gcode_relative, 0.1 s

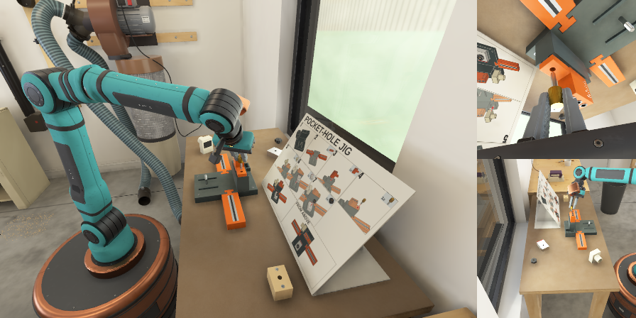R 678 -87 153, 18 49 -85, -94 34 0, 18. Camera 684 -712 512, -2 86 -50, 100 0 -4

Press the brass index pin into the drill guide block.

G91 G1 X0.0 Y0.0 Z0.0 A0.0 B0.0 C0.0 S0.0
